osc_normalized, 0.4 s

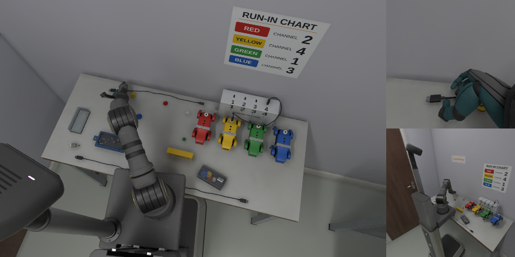R 598 297 32, 27 61 -74, 92 -40 0, 16, tips 14 19 90, 14 60 91, 5 36 63. Base. Camera -77 -158 1245, 38 4 -92, 10 -100 0

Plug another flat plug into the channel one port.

[0.049, 0.118, -0.099, 0.011, 0.001, 0.285, 0.60, 0.000, 0.000, 0.000, 0.000, 0.000, 0.000, 0.000, 0.000, 0.000, 0.000, 0.000, 0.000]
